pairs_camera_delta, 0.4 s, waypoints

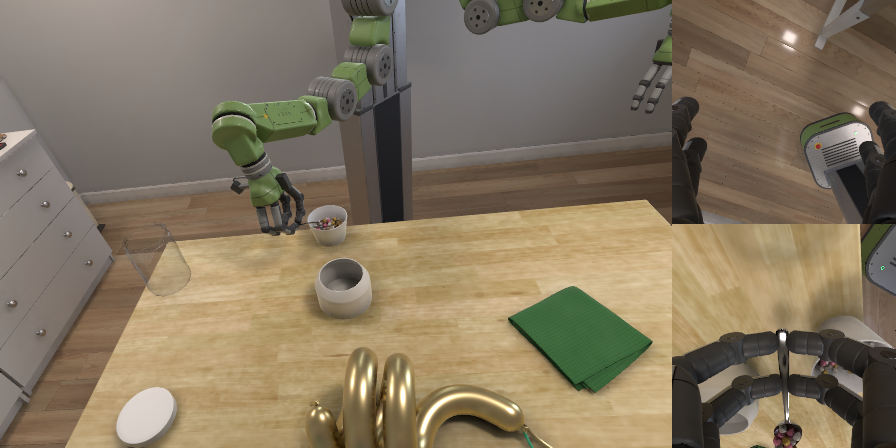R -98 8 890, 37 76 54, 32 -65 69, 4, tips 18 -11 130, 18 9 131, -18 9 130, -18 -9 131. L 815 -309 999, 15 84 52, -92 31 -24, 126, tips 18 74 147, 18 -74 147, -18 -74 147, -18 74 147. Camera 644, -13 -76 -63

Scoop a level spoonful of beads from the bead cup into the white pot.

R: position x=+7 y=+47 z=-58 rotation rx=-1.3 ry=-4.9 rz=-4.2 grip=-4 thumb thumb_x=+0 thumb_y=+2 thumb_z=-1 index index_x=+0 index_y=-5 index_z=-3 middle middle_x=+0 middle_y=-5 middle_z=-3 ring ring_x=+0 ring_y=+6 ring_z=-4 | L: position x=+0 y=+0 z=+0 rotation rx=+0.0 ry=+0.0 rz=+0.1
